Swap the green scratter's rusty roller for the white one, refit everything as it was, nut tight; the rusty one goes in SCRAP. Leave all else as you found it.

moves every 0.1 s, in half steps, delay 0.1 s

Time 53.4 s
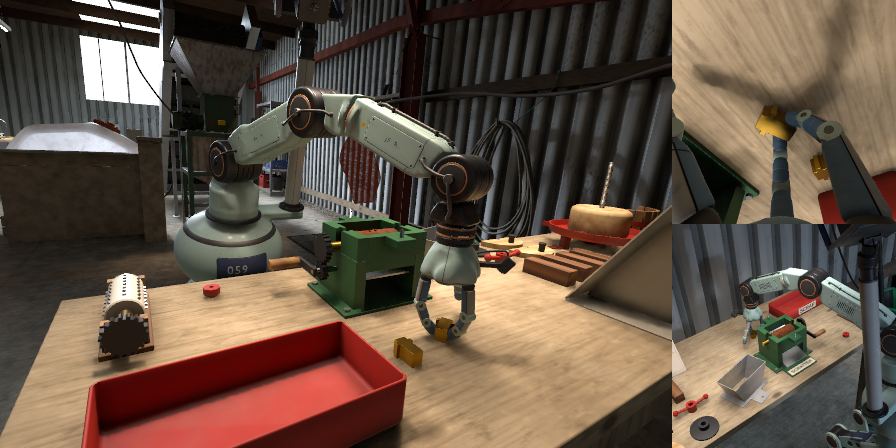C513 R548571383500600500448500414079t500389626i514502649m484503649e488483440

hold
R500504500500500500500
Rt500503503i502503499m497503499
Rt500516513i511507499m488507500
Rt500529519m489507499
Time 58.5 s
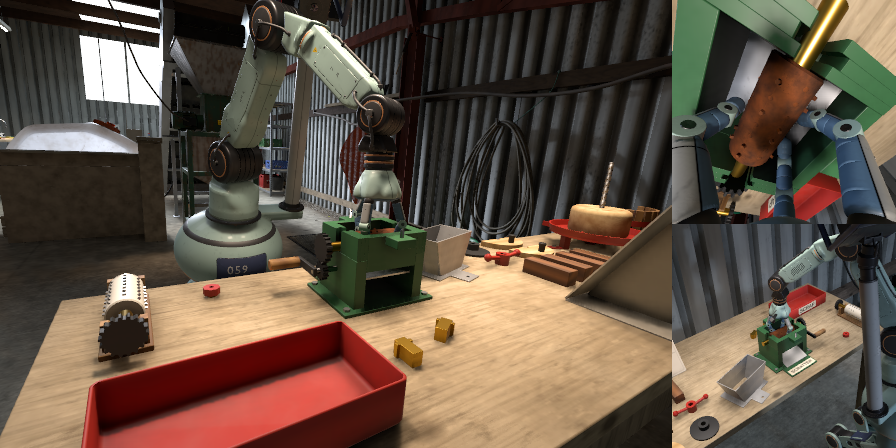C513 R521547422502600496549496413055t500443647i521513647m479513647e463435467

Ri500497499m500497499
Rt500501500i502501501m503497501
Rt500509500i494496498m506496498
Rt500526497i475486486m524486486
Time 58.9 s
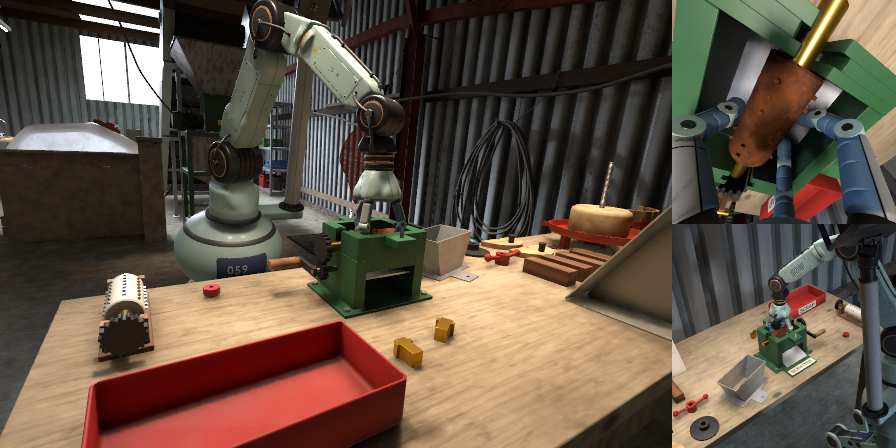C513 R521547422502600496549496413055t500443646i522513646m479513646e463435467

Rt500542490i462477470m536478470
Rt500547486i464476467m535476467
Rt500550483i477476477m523476477
Rt500548485i474477473m526477474
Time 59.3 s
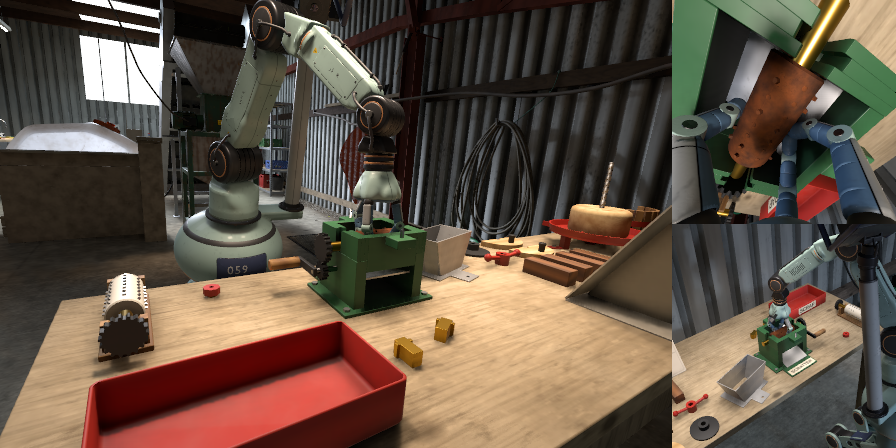C513 R521547422502600496549496413036t500445646i505511640m495511639e463435467

R500498500
hold
hold
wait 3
R500482500
